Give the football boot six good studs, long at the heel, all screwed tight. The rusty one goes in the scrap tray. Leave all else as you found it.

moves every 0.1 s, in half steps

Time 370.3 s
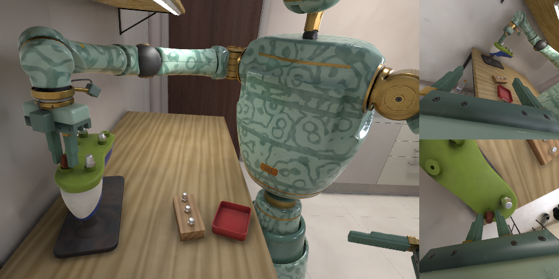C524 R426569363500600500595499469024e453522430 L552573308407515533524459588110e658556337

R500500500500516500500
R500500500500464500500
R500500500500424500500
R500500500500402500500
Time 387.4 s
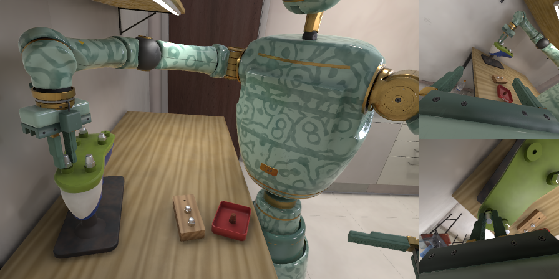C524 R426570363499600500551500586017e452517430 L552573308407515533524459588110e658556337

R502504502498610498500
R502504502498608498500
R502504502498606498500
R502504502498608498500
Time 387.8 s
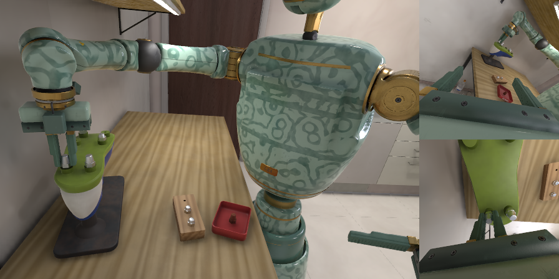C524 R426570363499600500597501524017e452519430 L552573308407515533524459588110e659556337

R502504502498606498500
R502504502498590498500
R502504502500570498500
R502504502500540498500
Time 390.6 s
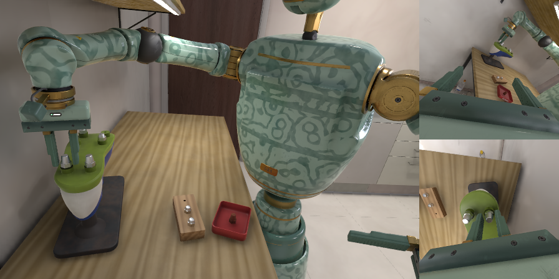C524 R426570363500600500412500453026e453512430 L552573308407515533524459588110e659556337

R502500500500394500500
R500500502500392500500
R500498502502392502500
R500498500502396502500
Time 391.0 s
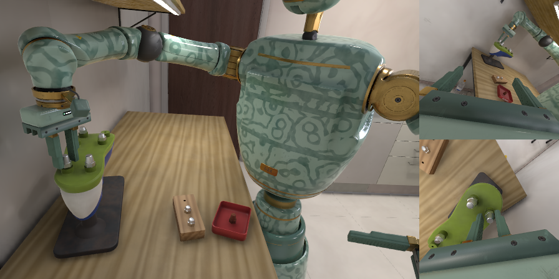C524 R427570363500600500463500407026e453511430 L552573308407515533524459588110e659556337

R500498500500410500500
R500498500500434500494
R502500502500484500500
R502500502500536500494
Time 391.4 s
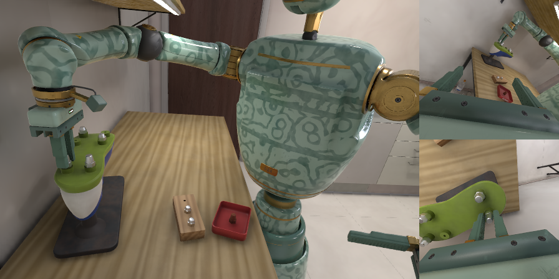C524 R427570363500600499502499400017e453510430 L552573308407515533524459588110e659556337

R500500502500576500500
R500500502500598498494
R500500502498606498500
R500500502498608500500
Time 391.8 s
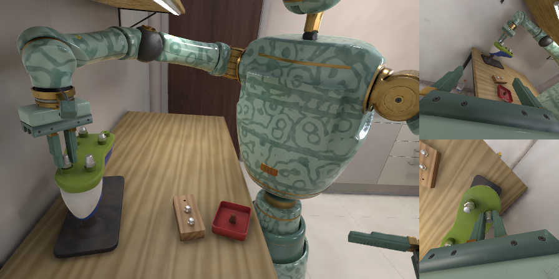C524 R427570363500600500436500423017e453511430 L552573308407515533524459588110e659556337

R500500502500608500500e498514502
R500500502498608500500
R500500504498608500500
R500500504498606498500
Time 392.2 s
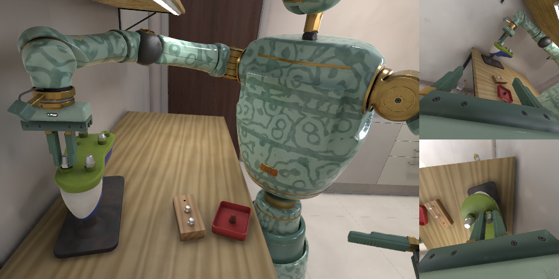C524 R426570363500600500400500491017e453513430 L552573308407515533524459588110e659556337

R500500504498608498500
R500500504500608500500
R502500504500608500500
R502500504500608498500
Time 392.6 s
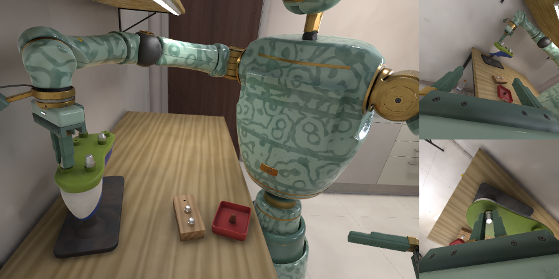C524 R426570363499600500425500566017e453514431 L552573308407515533524459588110e659556337

R502500504500606498500
R502500504498606498500
R502500504498608498500
R502500504500608498500
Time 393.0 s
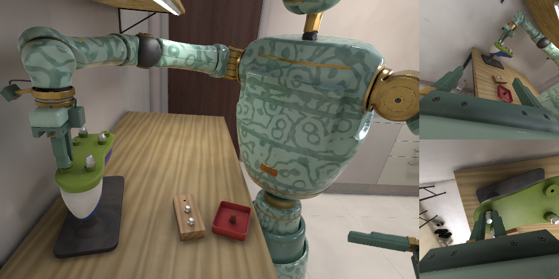C524 R426570363500600499484501599017e452515431 L552573308407515533524459588110e659556337

R502500504500608498500
R502500502498608498500
R502500502498608498500
R502500502498606498500
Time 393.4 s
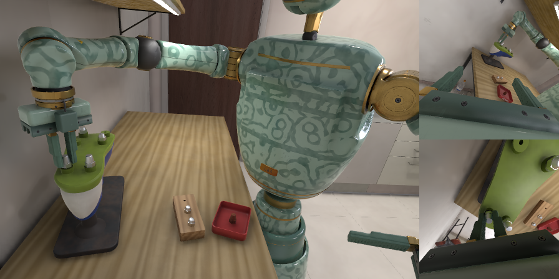C524 R426570363500600500559500580017e452517431 L552573308407515533524459588110e659556337

R502500502500606500500
R502500502500608500500
R500500502498608498500
R500500502498604498500
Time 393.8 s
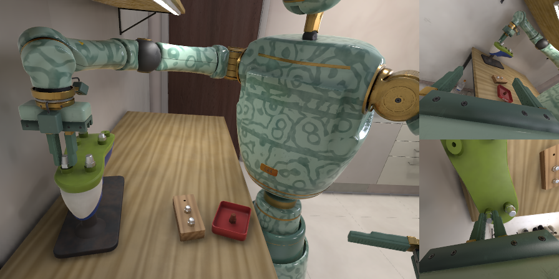C524 R426570363500600500600500504017e452519430 L552573308407515533524459588110e659556337

R500500502498590500500
R500500502500570500500
R500500502500540500500
hold
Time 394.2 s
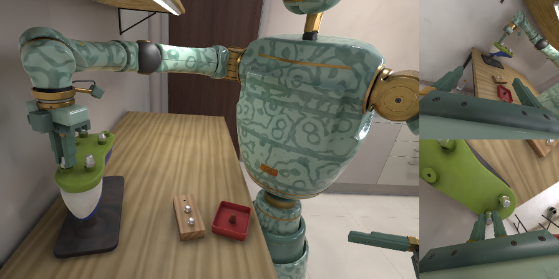C524 R426570363500600500593500463017e452520430 L552573308407515533524459588110e659556337

R500500502500502500500
hold
hold
R500502502500476500510
R500502502500448500509
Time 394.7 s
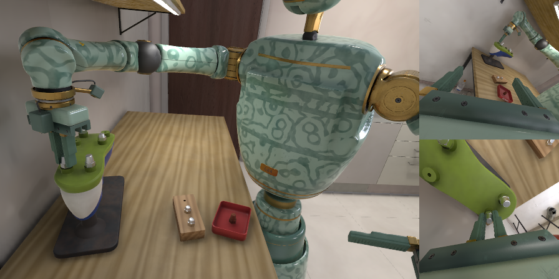C524 R426570363500600500595500468020e452520430 L552573308407515533524459588110e659556337

R500502502500420500500
R500498500500402500500
R502498500500394500500
R502498500500394502500
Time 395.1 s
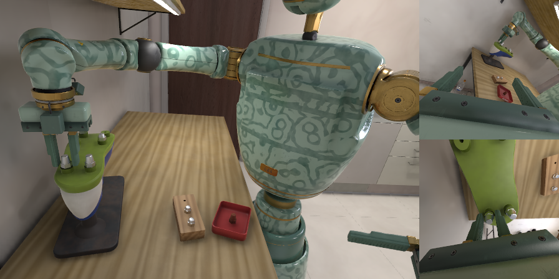C524 R426570363500600500594500534026e452518431 L552573308407515533524459588110e659556337

R500498500500392502500
R500498502502392502500
R500498502502394500500
R500498500502394500500
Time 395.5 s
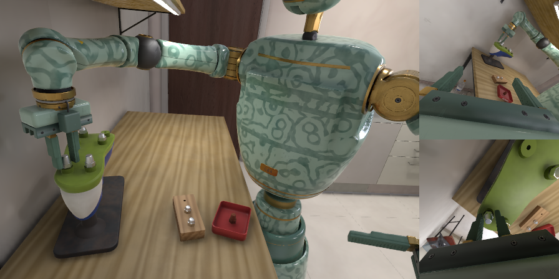C524 R426570363500600500541500591026e452516431 L552573308407515533524459588110e659556337

R500498500500394500500
R502500500500394502500
R500500502500392502500
R500498502502392500500
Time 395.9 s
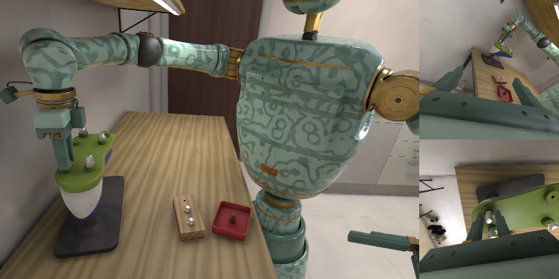C524 R426570363500600500464500593026e452515431 L552573308407515533524459588110e659556337

R500498500502392500500
R502498500500392500500
R500498500500392500500
R500498502500394500500
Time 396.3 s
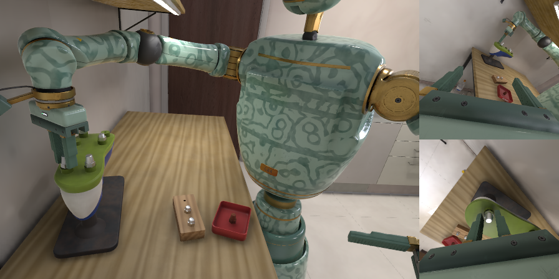C524 R426570363500600500408500539026e453513430 L552573308407515533524459588110e659556337

R500498500500394502500
R500500500500392502500
R502500500502394500500
R502498502502394500500
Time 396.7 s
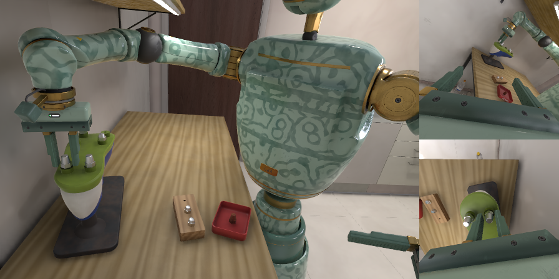C524 R427570363500600500407500463026e453512430 L552573308407515533524459588110e659556337

R500498502502394502500
R500498502500392500500
R500500500500392500500
R500500500502396500500
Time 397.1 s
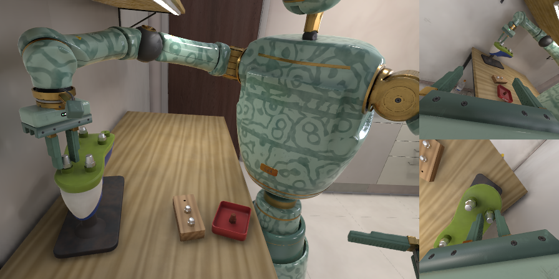C524 R426570363500600499462499408026e453511430 L552573308407515533524459588110e659556337

R502498500502410500500
R502498500500436500494
R500498502500486500500
R500500502500536500500
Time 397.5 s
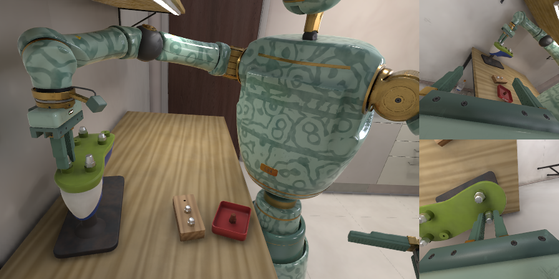C524 R427570363500600500505500400020e454510430 L552573308407515533524459588110e659556337

R500500502500574500494
R500500502498596500500
R500500502498606500494e496510504
R500500502498608500500
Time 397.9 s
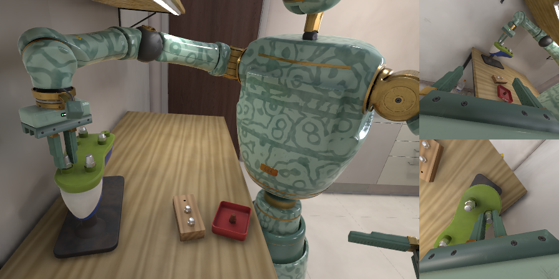C524 R427570363500600500444500417017e453511430 L552573308407515533524459588110e659556337

R500500502498608500500
R500500502498608498500
R500500504498608498500
R500500504500608498500
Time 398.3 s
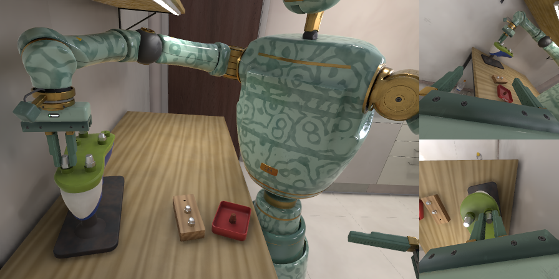C524 R426570363500600499404500473017e453513430 L552573308407515533524459588110e658556337

R500500504500608500500
R502500504500606500500
R502500504498608498500
R502500504498608498500
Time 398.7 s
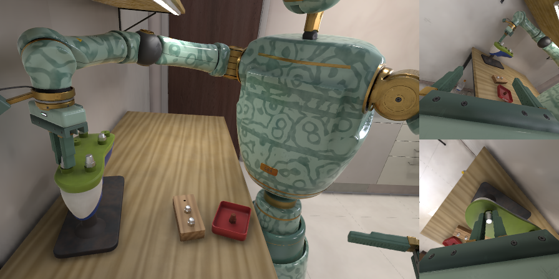C524 R426570363500600499419500558017e453514430 L552573308407515533524459588110e658556337

R502500504500608498500
R502500504500608498500
R502500504500606498500
R502500504500606498500
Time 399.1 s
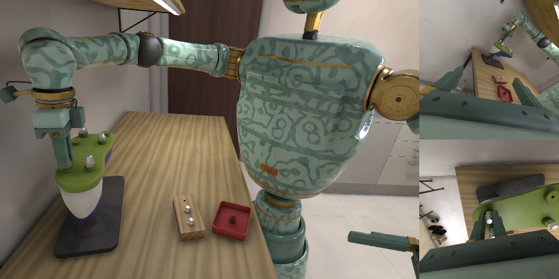C524 R426570363500600500484500599017e453515430 L552573308407515533524459588110e658556337

R502500504498608498500e496514504
R502500504498608498500
R502500502498608498500
R502500502498608498500
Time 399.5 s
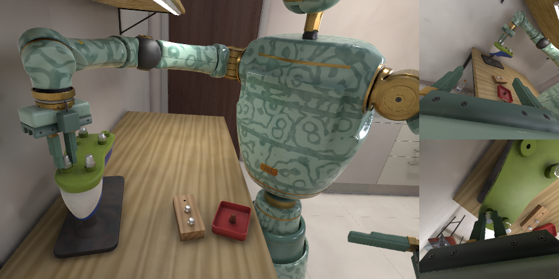C524 R426570363500600500560500580017e452517431 L552573308407515533524459588110e658556337

R502500502500606498500
R502500502500608498500
R500500502498608500500
R500500502498604500500
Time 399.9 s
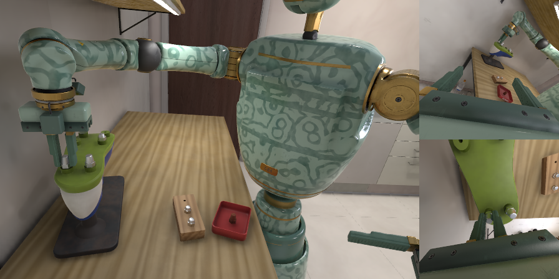C524 R426570363500600500599500514017e452519430 L552573308407515533524459588110e658556337

R500500502498590498500
R500500502498570498500
R500500502500540500500
hold
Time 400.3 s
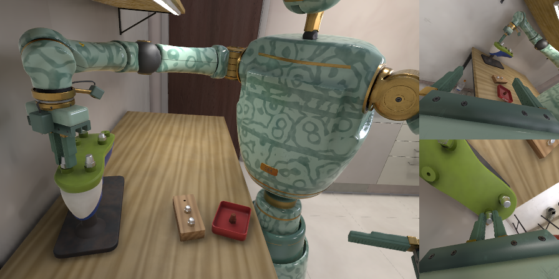C524 R426570363500600500593500463017e452520430 L552573308407515533524459588110e658556337

hold
hold
R500500502500476500510
R500500502500448500509
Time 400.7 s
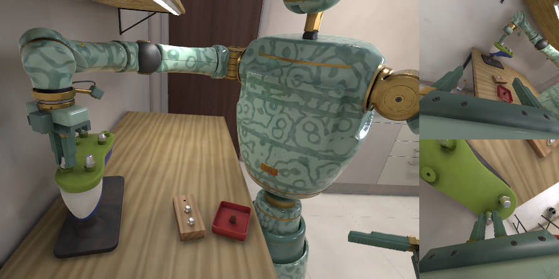C524 R426570363500600500595500469027e452520431 L552573308407515533524459588110e658556337

R500498502500420500500
R502496500500402502500
R502498500502396502500
R500500500502394500500
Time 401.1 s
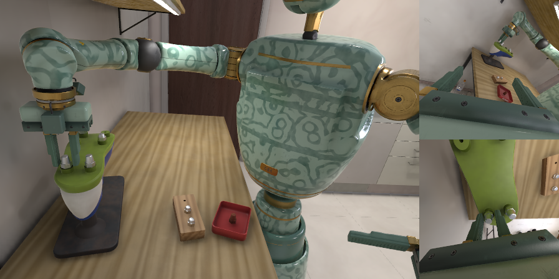C524 R426570363500600500594500534026e452518431 L552573308407515533524459588110e658556337

R500498500502392500500
R500498500500392502500
R502498502500392500500
R500498502500394500500
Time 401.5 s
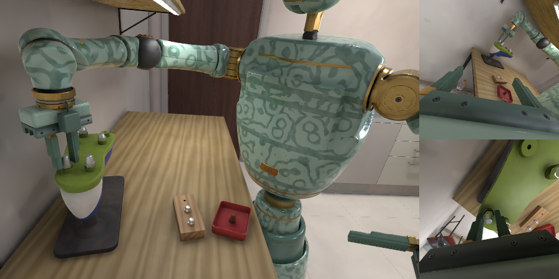C524 R426570363500600500541500591026e452516431 L552573308407515533524459588110e658556337

R500498500502394502500
R500500500502392502500
R502500500500392500500
R500498502500394500500
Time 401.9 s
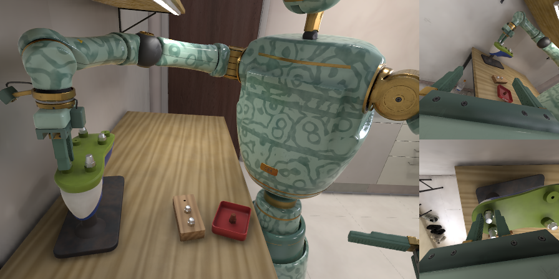C524 R427570363500600500464500593026e453514430 L552573308407515533524459588110e658556337

R500498502500394500500
R500498500502392502500
R502498500502394502500
R502500500500394500500
